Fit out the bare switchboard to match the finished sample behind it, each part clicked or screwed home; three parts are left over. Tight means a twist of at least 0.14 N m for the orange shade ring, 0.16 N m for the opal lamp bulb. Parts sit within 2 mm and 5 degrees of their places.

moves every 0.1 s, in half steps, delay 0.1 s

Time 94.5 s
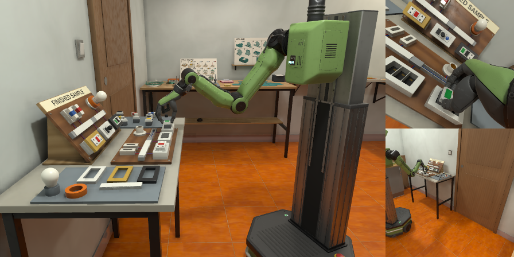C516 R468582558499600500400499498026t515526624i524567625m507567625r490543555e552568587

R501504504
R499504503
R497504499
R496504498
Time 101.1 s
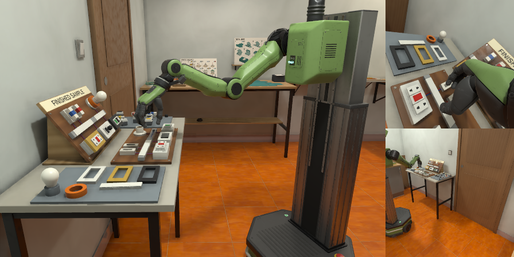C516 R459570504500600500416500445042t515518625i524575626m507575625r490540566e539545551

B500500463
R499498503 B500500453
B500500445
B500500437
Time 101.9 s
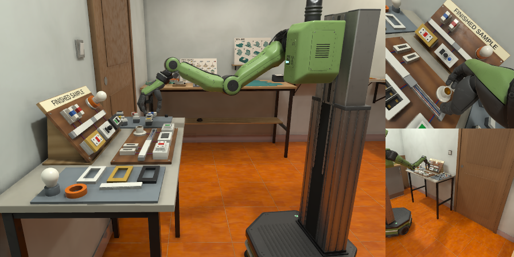C516 R451569560500600500403500474042t515518625i524575626m507575625r490540566e542545580

B500500421
R501500502500502500500 B500500422
B500500426
R500500500500500500500 B500500430
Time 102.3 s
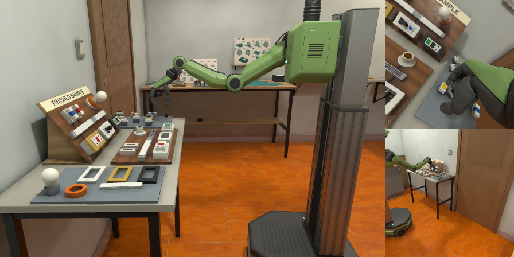C516 R458569603500600500400500498042t515518625i524575626m507575625r490540566e551545600

B500500435
B500500442
B500500450
R499500498 B500500460
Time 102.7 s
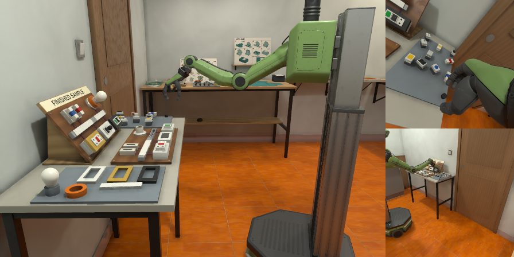C516 R471569636500600500402500518042t515518625i524575626m507575625r490540566e561545616

B499500470
B499500481
R499498498 B500500491
B505500500
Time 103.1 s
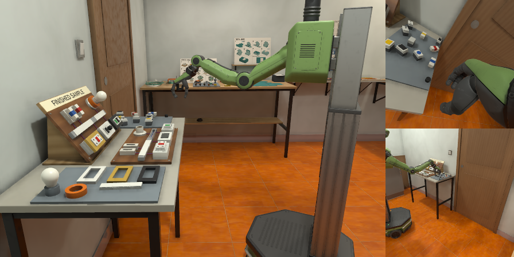C516 R480570651500600500404500527042t515518625i524575626m507575625r490540566e568545622

B514500506
B526500512
B537500517
R494506502 B547501521
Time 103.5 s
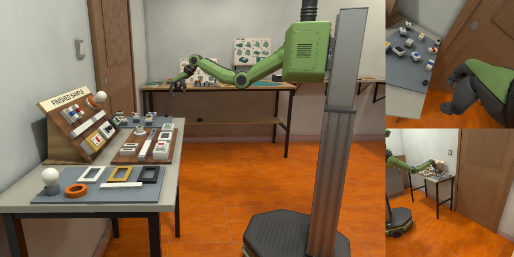C516 R474569652500600500403500526042t515518625i524575626m507575625r490540566e562545624

B554501524
R496502498 B560501524
B564501525
B565502527
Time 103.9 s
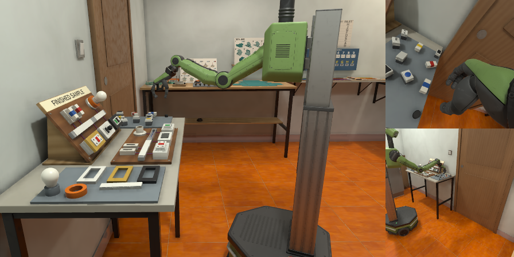C516 R447569651500600500402500520042t515518625i524575626m507575625r490540566e536545629

B564502527
B560502524
B555501521
B548501518
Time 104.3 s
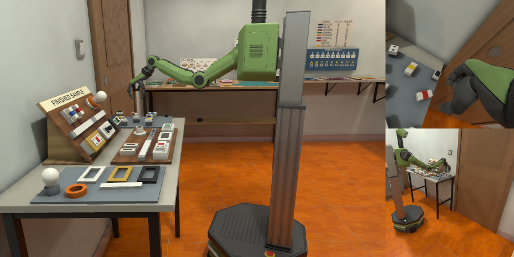C516 R413570646500600500401500511042t515518625i524575626m507575625r490540566e505545632

R504496502 B540501516
B529501512
B517500506
R506496498
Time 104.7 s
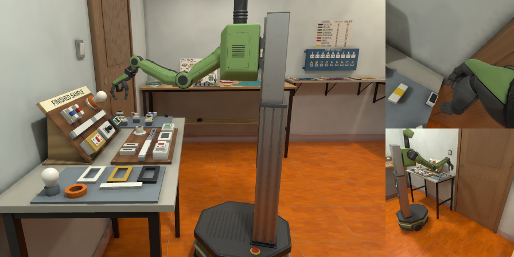C516 R393570643501600500400501507042t515518625i524575626m507575625r490540566e485545633

hold
hold
hold
hold
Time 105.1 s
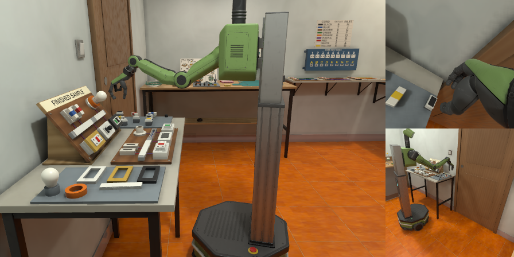C516 R392569643500600500400500506042t515518625i524575626m507575625r490540566e484545633

hold
hold
hold
hold
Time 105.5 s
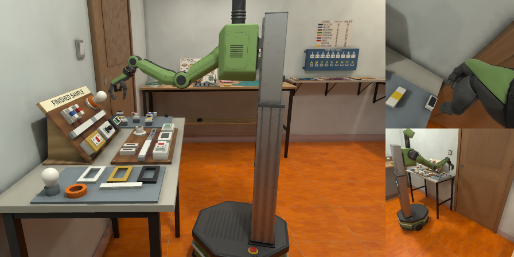C516 R392569643500600500400500506042t515518625i524575626m507575625r490540566e484545633

R499532496
R499564491498500501500
R502578492
R501574494
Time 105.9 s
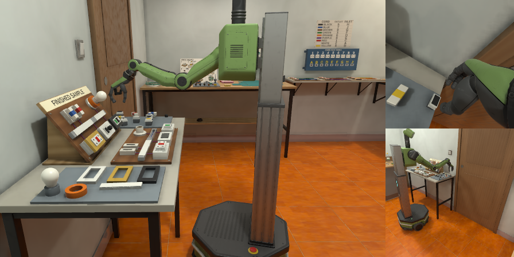C516 R392576642500600499400500506042t515518625i524575626m507575625r490540566e485547632

R501558497
R499536498
R500516500
hold
